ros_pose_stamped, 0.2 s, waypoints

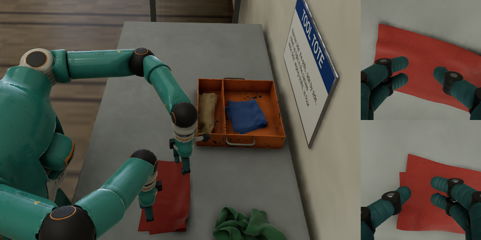R 421 -119 84, -3 3 -100, -27 96 3, 23, tips 0 -21 145, 12 20 147, -12 20 147. L 521 34 107, -3 3 -100, 25 -97 -4, 30, tips 0 24 145, 12 -23 147, -12 -23 146. Base. Camera 535 -664 1022, -2 70 -71, 100 3 0
right_pose: {position: {x: 0.4208, y: -0.1191, z: 0.0839}, orientation: {x: 0.136, y: -0.991, z: -0.016, w: 0.011}}
right_gripper: {position: 0.0233}
right_thumb: {thumb_x: 0.0000, thumb_y: -0.0207, thumb_z: 0.1454}
right_index: {index_x: 0.0115, index_y: 0.0199, index_z: 0.1466}
right_middle: {middle_x: -0.0115, middle_y: 0.0196, middle_z: 0.1466}
left_pose: {position: {x: 0.5213, y: 0.0337, z: 0.1069}, orientation: {x: -0.991, y: -0.129, z: 0.011, w: 0.017}}
left_gripper: {position: 0.0298}
left_thumb: {thumb_x: 0.0000, thumb_y: 0.0239, thumb_z: 0.1452}
left_index: {index_x: 0.0115, index_y: -0.0229, index_z: 0.1465}
left_middle: {middle_x: -0.0115, middle_y: -0.0232, middle_z: 0.1465}
base: {forward: 0.0000, left: 0.0000, turn_left: 0.000}

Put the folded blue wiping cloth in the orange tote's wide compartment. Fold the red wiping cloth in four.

right_pose: {position: {x: 0.4104, y: -0.1177, z: 0.0820}, orientation: {x: 0.060, y: -0.998, z: -0.003, w: 0.008}}
right_gripper: {position: 0.0234}
right_thumb: {thumb_x: 0.0000, thumb_y: -0.0208, thumb_z: 0.1453}
right_index: {index_x: 0.0115, index_y: 0.0197, index_z: 0.1463}
right_middle: {middle_x: -0.0115, middle_y: 0.0200, middle_z: 0.1464}
left_pose: {position: {x: 0.5214, y: 0.0245, z: 0.1101}, orientation: {x: -0.998, y: -0.055, z: 0.004, w: 0.005}}
left_gripper: {position: 0.0297}
left_thumb: {thumb_x: 0.0000, thumb_y: 0.0242, thumb_z: 0.1452}
left_index: {index_x: 0.0115, index_y: -0.0234, index_z: 0.1464}
base: {forward: 0.0001, left: 0.0002, turn_left: 0.000}
